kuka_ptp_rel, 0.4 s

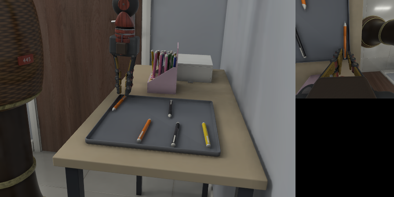R joints -21 32 46 91 2 13 96, 460 168 48, -3 -1 -100, -97 -23 3, 18. Torso joints 418. Base. Camera 893 -656 347, -36 87 -34, 92 39 2

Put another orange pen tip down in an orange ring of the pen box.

PTP_REL {A1 1.38, A2 4.94, A3 -2.92, A4 -4.60, A5 1.08, A6 9.57, A7 0.01}
